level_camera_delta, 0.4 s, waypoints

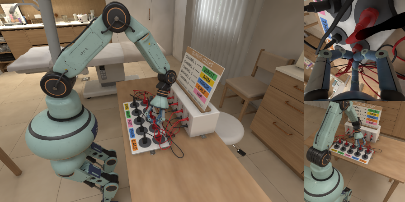R 1 565 604, -27 86 -44, 96 26 -7, 5, tips 0 -11 132, 6 3 127, -10 9 133. Base. Camera 612, -1 57 82, 100 2 0

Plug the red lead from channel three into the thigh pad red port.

R500503499500500500510t500495500i506503502m496502500 B500500500
